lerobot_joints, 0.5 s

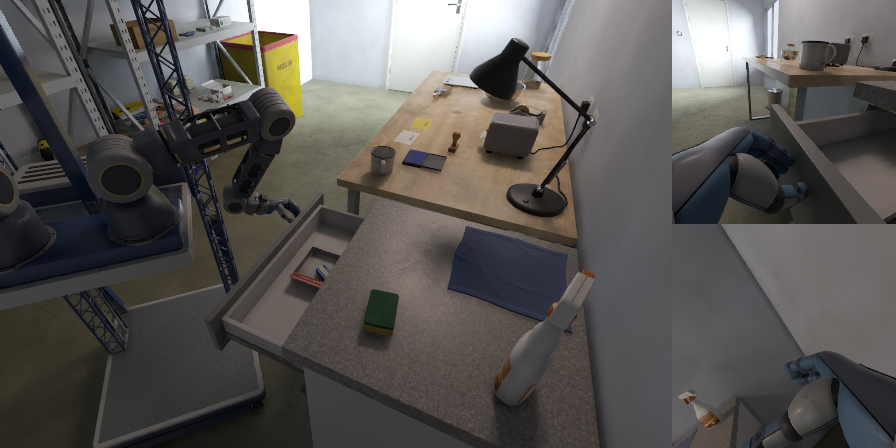R joints 2 23 -12 133 -70 -77 112, 634 -20 1167, -1 99 -14, 100 1 -5, 81, tips 13 -10 103, 18 89 104, 3 90 105, -11 90 102. L joints 101 78 -22 129 -24 -92 76, 71 538 797, 55 56 -62, 72 -70 0, 22, tips 12 -22 104, 17 -56 104, 3 -57 106, -11 -57 102. Torso joints 604. Camera 956 361 1513, -73 26 -64, 34 94 0
{"right_j1.pos": 2.3, "right_j2.pos": 23.0, "right_j3.pos": -11.8, "right_j4.pos": 133.4, "right_j5.pos": -69.9, "right_j6.pos": -77.2, "right_j7.pos": 112.0, "right_grip.pos": 100, "right_thumb_x.pos": 12.5, "right_thumb_y.pos": -10.3, "right_thumb_z.pos": 103.3, "right_index_x.pos": 17.8, "right_index_y.pos": 89.0, "right_index_z.pos": 104.3, "right_middle_x.pos": 3.3, "right_middle_y.pos": 89.6, "right_middle_z.pos": 105.3, "right_ring_x.pos": -10.6, "right_ring_y.pos": 89.9, "right_ring_z.pos": 102.2, "left_j1.pos": 101.1, "left_j2.pos": 78.1, "left_j3.pos": -22.2, "left_j4.pos": 128.7, "left_j5.pos": -24.3, "left_j6.pos": -92.1, "left_j7.pos": 75.8, "left_grip.pos": 27, "left_thumb_x.pos": 12.3, "left_thumb_y.pos": -21.6, "left_thumb_z.pos": 104.4, "left_index_x.pos": 16.8, "left_index_y.pos": -55.5, "left_index_z.pos": 104.4, "left_middle_x.pos": 3.0, "left_middle_y.pos": -56.7, "left_middle_z.pos": 105.6, "left_ring_x.pos": -10.6, "left_ring_y.pos": -57.0, "left_ring_z.pos": 102.3, "t1.pos": 604.4}

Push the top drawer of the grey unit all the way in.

{"right_j1.pos": 2.3, "right_j2.pos": 23.1, "right_j3.pos": -11.8, "right_j4.pos": 133.4, "right_j5.pos": -69.9, "right_j6.pos": -77.2, "right_j7.pos": 112.0, "right_grip.pos": 100, "right_thumb_x.pos": 12.5, "right_thumb_y.pos": -10.3, "right_thumb_z.pos": 103.3, "right_index_x.pos": 17.8, "right_index_y.pos": 89.0, "right_index_z.pos": 104.3, "right_middle_x.pos": 3.3, "right_middle_y.pos": 89.6, "right_middle_z.pos": 105.3, "right_ring_x.pos": -10.6, "right_ring_y.pos": 89.9, "right_ring_z.pos": 102.2, "left_j1.pos": 92.1, "left_j2.pos": 74.8, "left_j3.pos": -12.9, "left_j4.pos": 123.1, "left_j5.pos": -10.8, "left_j6.pos": -81.4, "left_j7.pos": 76.5, "left_grip.pos": 27, "left_thumb_x.pos": 12.3, "left_thumb_y.pos": -21.8, "left_thumb_z.pos": 104.4, "left_index_x.pos": 17.9, "left_index_y.pos": -57.6, "left_index_z.pos": 105.6, "left_middle_x.pos": 3.0, "left_middle_y.pos": -56.6, "left_middle_z.pos": 105.7, "left_ring_x.pos": -10.2, "left_ring_y.pos": -57.8, "left_ring_z.pos": 101.8, "t1.pos": 604.7}
